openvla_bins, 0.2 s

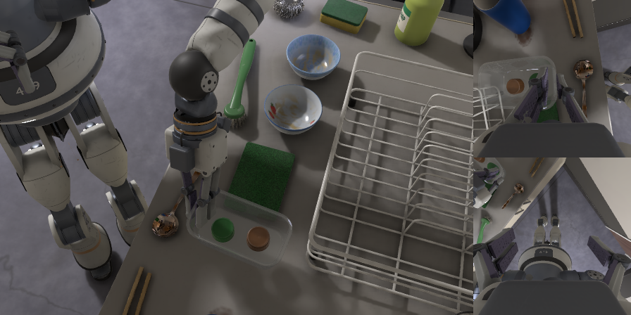R -313 -68 571, 0 53 85, -89 39 -24, 120. L -62 85 789, -1 86 51, -86 -26 43, 14. Camera 805, 0 -53 -85

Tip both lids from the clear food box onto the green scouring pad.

128 128 128 128 128 128 255 136 109 134 144 148 140 1
